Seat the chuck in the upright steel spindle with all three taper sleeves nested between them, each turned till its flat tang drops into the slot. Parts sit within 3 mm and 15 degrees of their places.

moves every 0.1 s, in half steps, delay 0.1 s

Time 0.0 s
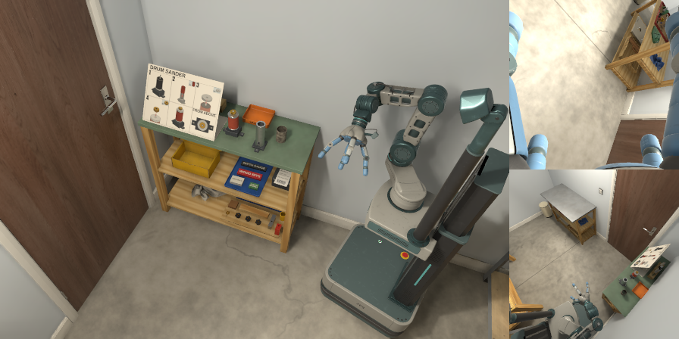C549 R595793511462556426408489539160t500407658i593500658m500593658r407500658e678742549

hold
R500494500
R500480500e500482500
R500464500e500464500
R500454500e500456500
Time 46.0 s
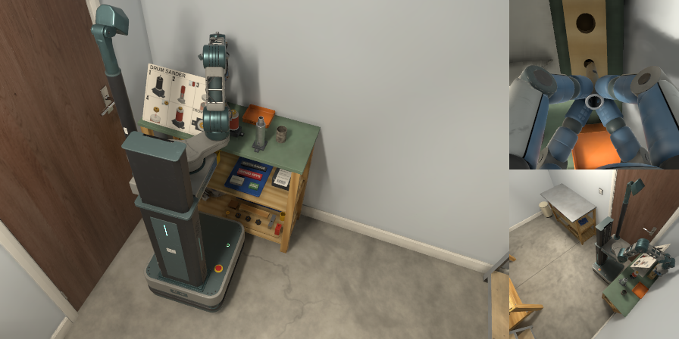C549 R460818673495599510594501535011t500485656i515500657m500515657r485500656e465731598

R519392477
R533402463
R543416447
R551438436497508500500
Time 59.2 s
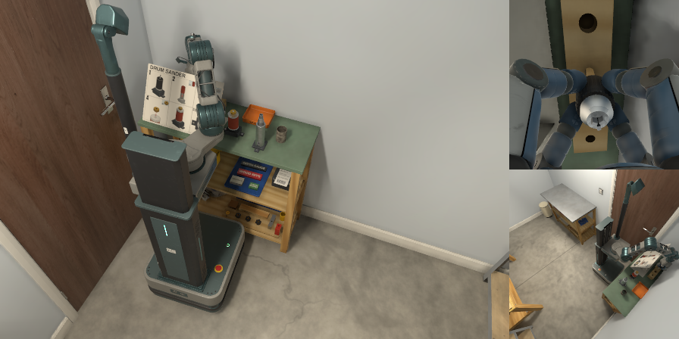C549 R431830684498599510592497540029t500477656i523500656m500524657r475500657e449736614

R507404496t500521489m499467480
R514400491m499467480
R531404483m499467480
R546412472500502500500m498466480
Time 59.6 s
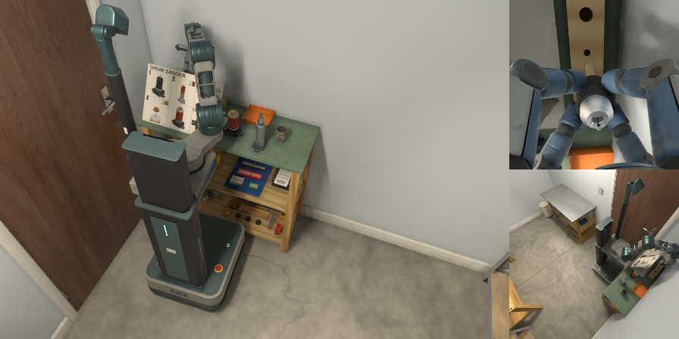C549 R433810683498599511592497540029t500477656i523500656m500524657r475500657e450732608

R563426464500508500500i470501482m498466480r533501480e536488454
R574440458497514500500i470501482m498466480r533501480
R583452455497520500500i470501482m498466480r533501480
R586462452497526500500i470501482m498466480r533501480
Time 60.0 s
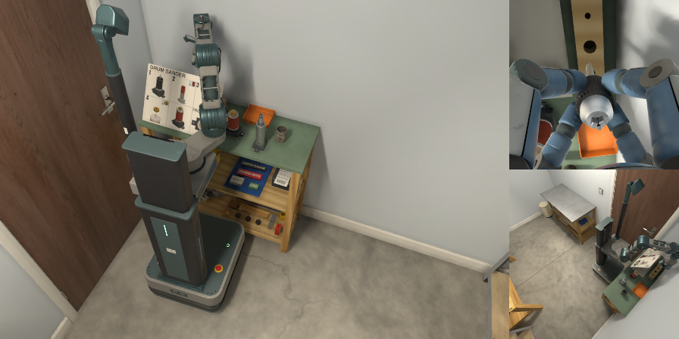C549 R447795675499599511594498533029t500477656i523500656m500524657r475500657e457729598

R585468446499530501500i470501482m498466480r533501480
R585472444499532501500i470501482m498466480r533501480
R581474442497534500500i470501482m498466480r533501480
R578476439497534500500i470501482m498466480r533501480
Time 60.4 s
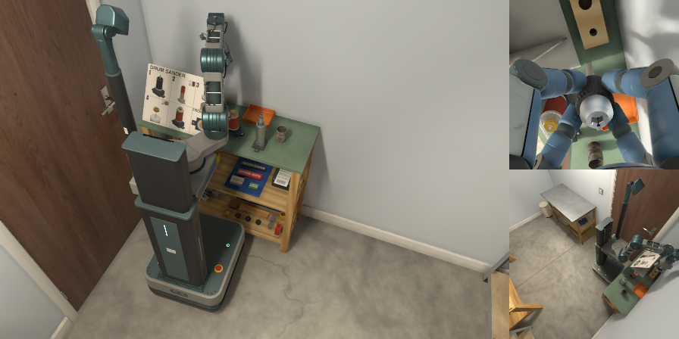C549 R466789663500600510599499511029t500477656i523500656m500524657r475500657e464727586

R574478438499536499500i470501482m498466480r533501480
R574480435497536500500i470501482m498466480r533501480
R570484434497536500500i470501482m498466480r533501480
R567488431497536500500i470501482m498466480r533501480
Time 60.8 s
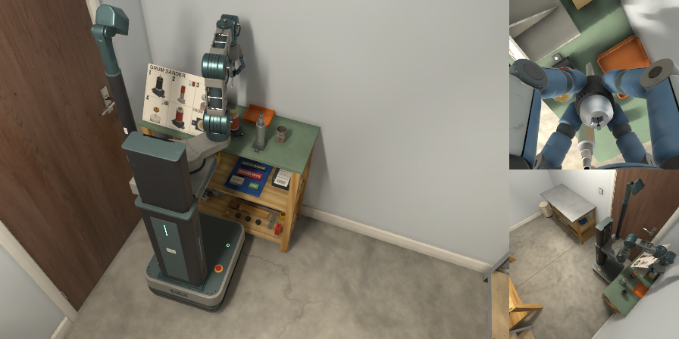C549 R482785650502600508599499485029t500477656i523500656m500524657r475500657e467726575

R564490425497534500500i470501482m497466480r533501480e509500450
R564492423497534500500i470501482m497466480r533501480
R562496418497534500500i470501482m497466480r533501480
R558498417499534501500t499521490i470501482m497466480r533501480
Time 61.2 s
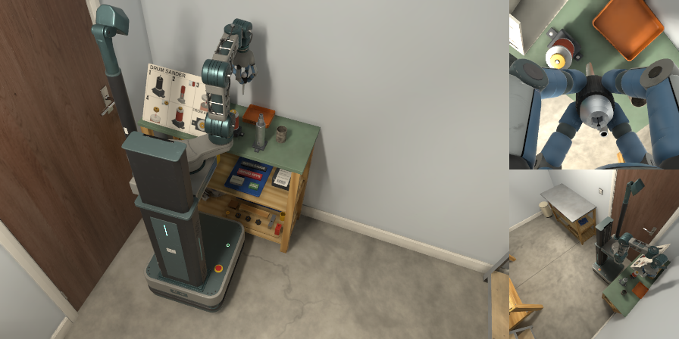C549 R496782633504600506591499459029t500477656i523500656m500524657r475500657e469726564

R557502416499532501500i470501482m497466480r533501480
R557504413497528500500i470501482m497466480r533501480
R554504416499524499500i470501482m497467480r533501480
R550504423499520499500t499520490i470501482m497467481r533501480
